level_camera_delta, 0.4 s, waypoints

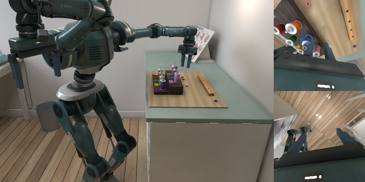R -284 229 621, 0 100 0, -59 0 -81, 110. L 300 420 1354, -8 99 -7, 68 0 -73, 32. Base. Camera 568, 0 40 92, 100 0 0

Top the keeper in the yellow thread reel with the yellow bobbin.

L522596495497489502500 B500500500
